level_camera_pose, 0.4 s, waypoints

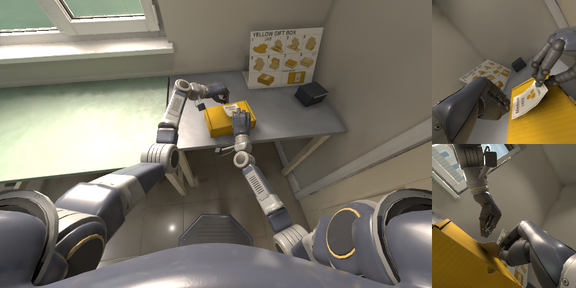R 96 535 491, 6 45 89, -11 -88 46, 0, tips 16 39 124, 21 50 125, 5 50 124, -12 46 121, -28 49 109. L 48 532 581, 45 87 22, -78 50 -38, 0, tips 15 -41 124, 21 -51 126, 4 -49 125, -13 -51 121, -27 -53 109. Base. Head 0 58. Camera 645, 0 85 53, 100 0 0
R524634373506545589489412546000t500500500i500500500m500500500r500500500l500500500 L512633395545587522422550462000t500500500i500500500m500500500r500500500l500500500 B500500500 E500500

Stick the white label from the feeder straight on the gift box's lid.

Rt501509497i499493497m499497498 L519640392t501497499i499504499m500501499
